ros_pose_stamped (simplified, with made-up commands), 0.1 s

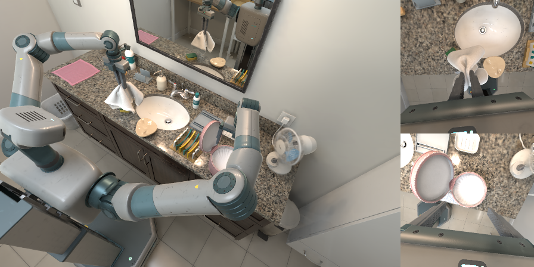R 509 -513 253, 0 0 -100, 0 -100 0, 128. L 587 181 253, 0 0 -100, 1 -100 0, 17. Base. Camera -23 -524 984, 58 19 -80, 44 -89 10
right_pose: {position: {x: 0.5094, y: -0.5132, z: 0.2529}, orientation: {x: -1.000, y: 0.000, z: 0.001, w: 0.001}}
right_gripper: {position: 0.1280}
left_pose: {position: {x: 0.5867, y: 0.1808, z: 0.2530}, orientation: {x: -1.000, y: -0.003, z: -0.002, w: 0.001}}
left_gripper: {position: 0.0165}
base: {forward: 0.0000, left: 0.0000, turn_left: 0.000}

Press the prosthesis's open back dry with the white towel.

right_pose: {position: {x: 0.5094, y: -0.5133, z: 0.2529}, orientation: {x: -1.000, y: 0.000, z: 0.001, w: 0.001}}
left_pose: {position: {x: 0.5866, y: 0.1808, z: 0.2533}, orientation: {x: -1.000, y: -0.002, z: -0.001, w: 0.000}}
left_gripper: {position: 0.0090}
base: {forward: -0.0001, left: -0.0001, turn_left: 0.000}
